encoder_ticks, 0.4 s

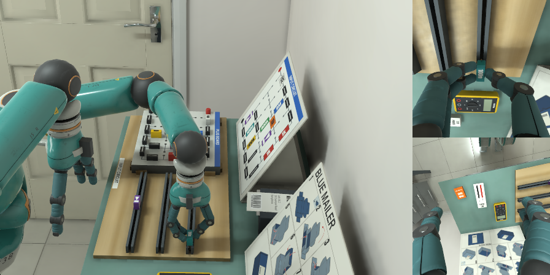R joints 149 71 -74 107 131 -107 -14, 372 -146 305, 0 0 -100, 0 100 0, 126, tips 0 -75 146, 12 74 147, -12 74 147. L joints 116 51 -77 90 -82 90 73, 543 85 58, 0 -1 -100, 99 15 0, 12, tips 0 14 145, 12 -15 146, -12 -15 146. Torso joints 389. Base. Camera 730 -906 931, -13 84 -52, 99 16 2
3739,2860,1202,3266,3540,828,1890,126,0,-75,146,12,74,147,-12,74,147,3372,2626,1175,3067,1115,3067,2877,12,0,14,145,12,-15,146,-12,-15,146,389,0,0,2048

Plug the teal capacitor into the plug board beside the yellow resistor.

3739,2860,1202,3267,3540,828,1890,126,0,-75,146,12,74,147,-12,74,147,3392,2629,1186,3059,1132,3090,2890,0,0,-10,131,12,4,138,-12,4,138,389,0,0,2048
